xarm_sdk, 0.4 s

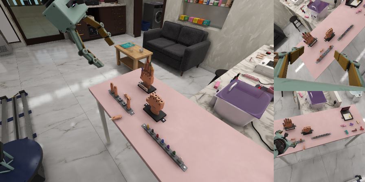R 806 -375 1147, 52 -21 -83, -73 -61 -30, 140. Camera 571 -895 1395, 49 58 -65, 79 -62 3
arm.set_servo_cartesian([806.2, -374.6, 1147.4, -159.8, -28.2, -60.2])
arm.set_gripper_position(676)

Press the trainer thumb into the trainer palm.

arm.set_servo_cartesian([812.0, -383.9, 1139.2, -161.1, -27.8, -60.3])
